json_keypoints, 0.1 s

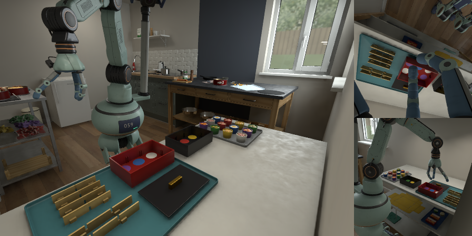R 265 -318 1061, 0 0 -100, 0 100 0, 79, tips 0 -111 127, 14 8 147, -14 8 147. Base. Camera 981 -474 1194, -69 65 -33, 69 73 0
{"arm": {"points": [265.5, -318.5, 1180.5, 265.5, -368.1, 1060.5, 265.5, -268.8, 1060.5], "thumb": [0.0, -111.4, 126.5], "index": [13.6, 8.1, 146.8], "middle": [-13.6, 8.1, 146.8]}, "base": [0.0, 0.0, 0.000]}

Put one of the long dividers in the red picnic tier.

{"arm": {"points": [264.9, -317.8, 1180.8, 265.0, -367.2, 1060.8, 264.9, -268.3, 1060.8], "thumb": [0.0, -111.5, 126.4], "index": [13.1, 8.0, 147.1], "middle": [-13.1, 8.0, 147.1]}, "base": [25.7, -25.5, 0.027]}
